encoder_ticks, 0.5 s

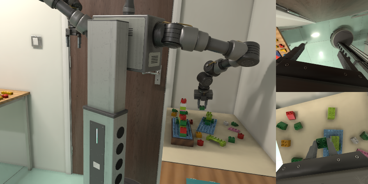R joints 75 60 -109 122 -47 -38 -65, 444 -345 96, 36 6 -93, 38 -92 9, 30. L joints 44 140 -39 139 -72 33 110, 140 545 426, 0 0 -100, 0 -100 0, 110. Torso joints 800. Base. Camera -896 -687 496, 82 52 -24, 55 -84 6
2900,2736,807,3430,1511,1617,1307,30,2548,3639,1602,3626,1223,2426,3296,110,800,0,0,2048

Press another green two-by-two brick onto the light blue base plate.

2697,2911,758,3546,1888,1414,1081,0,2548,3638,1602,3626,1223,2424,3297,110,800,0,0,2048
